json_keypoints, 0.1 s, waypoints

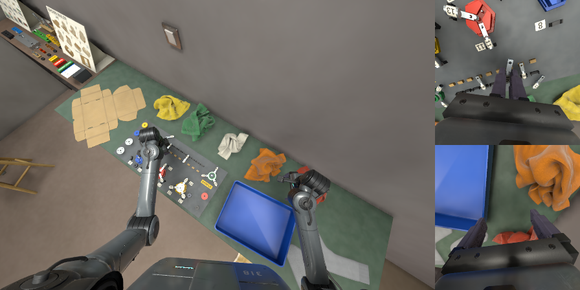R 300 -330 144, 0 0 -100, 100 0 0, 94. L 460 312 93, 1 0 -100, 85 52 1, 13. Base. Camera 216 4 869, 36 2 -93, 7 -100 0
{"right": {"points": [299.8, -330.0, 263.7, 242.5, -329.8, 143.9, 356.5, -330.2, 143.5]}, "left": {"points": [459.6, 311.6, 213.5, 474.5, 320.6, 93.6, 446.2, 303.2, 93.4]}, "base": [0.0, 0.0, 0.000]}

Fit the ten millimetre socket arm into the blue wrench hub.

{"right": {"points": [300.1, -330.2, 263.1, 243.0, -330.5, 143.2, 357.0, -330.3, 143.0]}, "left": {"points": [432.8, 380.5, 216.0, 442.8, 378.7, 96.0, 423.1, 381.7, 96.0]}, "base": [0.0, 0.1, 0.000]}
